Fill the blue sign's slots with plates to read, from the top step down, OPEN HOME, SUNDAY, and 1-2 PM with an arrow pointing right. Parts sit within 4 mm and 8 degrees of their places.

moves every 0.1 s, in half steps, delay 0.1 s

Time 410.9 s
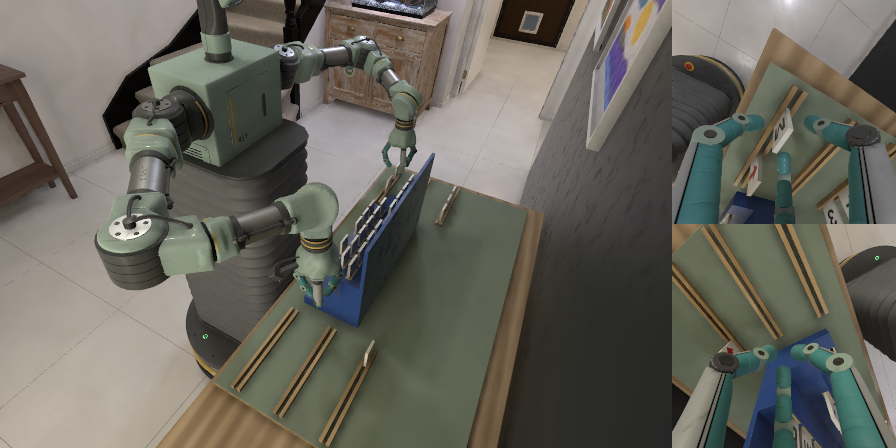C542 R499663377504600497497503600019t500482646i516509647m485508646e433601347 L564684535504600497585498552052t500534646i530483646m470483646e527610597

hold
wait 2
Lt500496500i496502500m504502500
hold
Lt500496500i496502500
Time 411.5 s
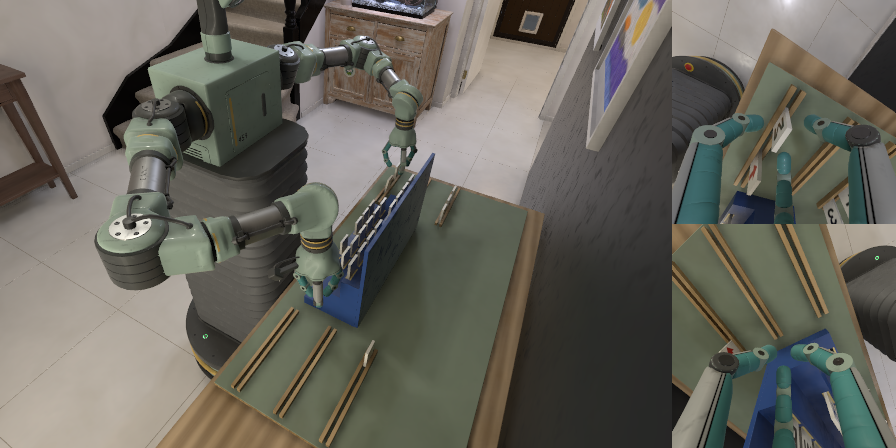C542 R499663377504600497497503600019t500482646i516509647m485508646e433601347 L564684535504600497585498552051t500534646i529483646m471483646e527610597

Lt500496500i496503500m503502500
Lt500496500m503502500
Lt500496500i496502500m503502500
Lt500496500i496502500m503502500
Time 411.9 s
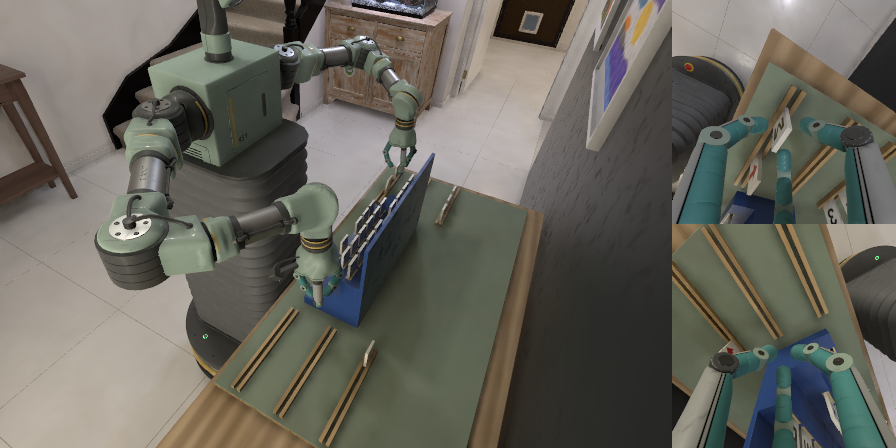C542 R499663377504600497497503600019t500482646i516509647m485508646e433601347 L564684535504600497585498552040t500528646i524486646m475486646e527610597

Lt500496500i496502500m503502500
Lt500496500i496502500m503502500
Lt500496500i496502500m503502500
Lt500496500i496502500m503502500
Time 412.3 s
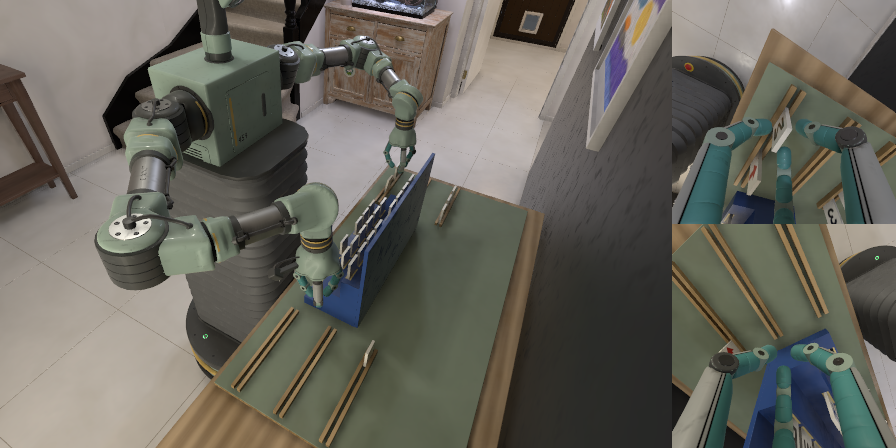C542 R499663377504600497497503600019t500482646i516509647m485508646e433601347 L564684535504600497585498552031t500523646i520488646m479488646e527610597

Lt500496500i496503500m503502500
Lt500496500i496503500m503502500
Lt500496500i496503500m504502500
Lt500496500i496502500
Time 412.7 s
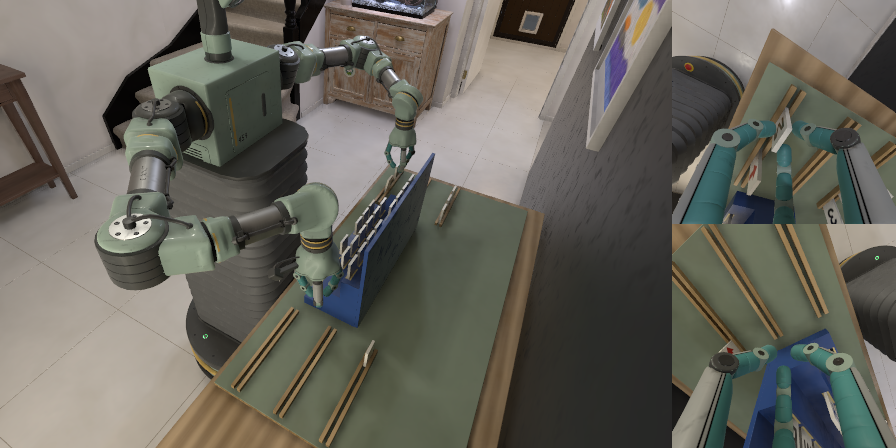C542 R499663377504600497497503600019t500482646i516509647m485508646e433601347 L564684535504600497585498552022t500518646i516491646m482490646e527610597

Lt500496500i496502500m504502500
Lt500496500i496502500m504502500
Lt500496500i496503500
Lt500498500i500501500m504502500
